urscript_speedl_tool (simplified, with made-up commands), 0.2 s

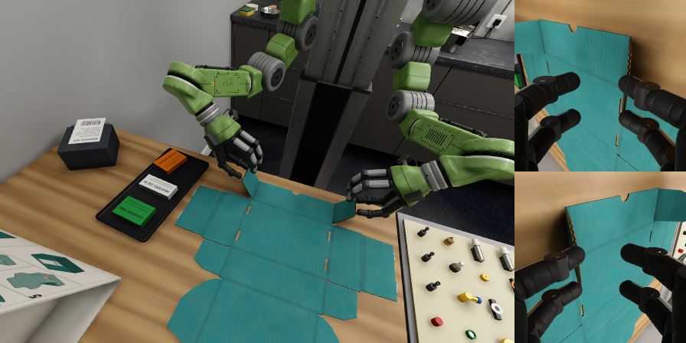R 15 458 441, 62 72 -31, 69 -69 -22, 29, tips 18 -20 145, 18 25 147, -18 25 147, -18 -25 147. L 286 460 355, -68 72 12, 69 69 -23, 31, tips 18 22 145, 18 -25 146, -18 -25 146, -18 26 146. Base. Camera 1427, 6 73 68, 100 -9 0

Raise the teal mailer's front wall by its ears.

right: speedl(in_tool([0.002, 0.045, -0.022, 0.08, -0.01, 0.00]), a=5)
right: rq_move(197)
right: set_thumb([0.000, 0.000, 0.000])
right: set_index([0.000, 0.000, 0.000])
right: set_middle([0.000, 0.000, 0.000])
right: set_ring([0.000, 0.000, 0.000])
left: speedl(in_tool([0.005, -0.044, -0.018, -0.05, -0.01, 0.00]), a=5)
left: rq_move(199)
left: set_thumb([0.002, -0.007, 0.000])
left: set_index([0.000, 0.000, 0.000])
left: set_middle([0.000, 0.000, 0.000])
left: set_ring([0.000, 0.000, 0.000])
set_base([0.000, 0.000, 0.00])
